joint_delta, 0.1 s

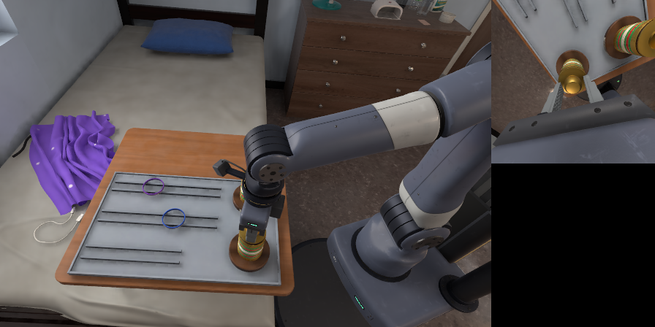R joints 13 14 93 -1 73 -159, 423 -87 139, 0 -2 -100, -55 -84 1, 42. Torso joints 383. Base. Camera 566 165 644, -27 -62 -74, -94 33 7

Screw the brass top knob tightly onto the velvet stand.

R499501500499500445500 B500500500
